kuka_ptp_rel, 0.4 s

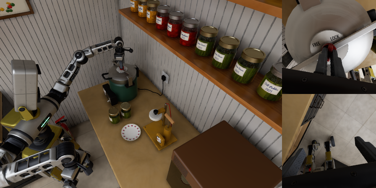R joints 138 33 -122 76 -52 98 -146, 477 -223 1212, 0 0 -100, 0 -100 0, 110. L joints -23 128 10 46 -53 101 -18, 379 605 1206, 0 0 -100, 19 -98 0, 9. Torso joints 431. Camera 825 -435 2014, -19 68 -71, 97 26 -1

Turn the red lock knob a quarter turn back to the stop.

L: PTP_REL {A1 0.39, A2 2.18, A3 -5.62, A4 -0.07, A5 5.11, A6 -1.72, A7 40.13}
L: GRIP(0.0)
